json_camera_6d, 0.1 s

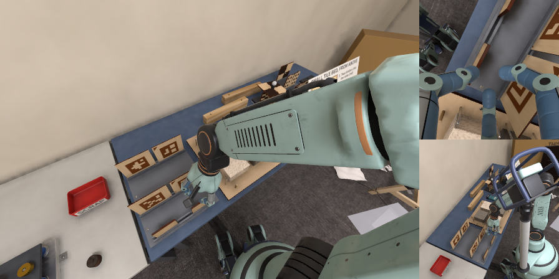R -36 174 491, -23 69 68, -54 -67 50, 28, tips 0 -22 146, 19 11 147, -19 11 147. Base. Head -12 53. Camera 627, 0 -61 -79
{"arm": {"position": [-0.036, 0.174, 0.491], "rotation": [-0.809, 0.258, -0.528, -0.543, -0.673, 0.502], "gripper": 0.028, "thumb": [0.000, -0.022, 0.146], "index": [0.019, 0.011, 0.147], "middle": [-0.019, 0.011, 0.147]}, "base": [0.000, 0.000, 0.000], "head": [-0.201, 0.918]}

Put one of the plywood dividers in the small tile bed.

{"arm": {"position": [-0.030, 0.195, 0.512], "rotation": [-0.802, 0.259, -0.538, -0.550, -0.672, 0.496], "gripper": 0.028, "thumb": [0.000, -0.022, 0.147], "index": [0.019, 0.011, 0.147], "middle": [-0.019, 0.011, 0.147]}, "base": [0.000, 0.000, 0.000], "head": [-0.204, 0.917]}
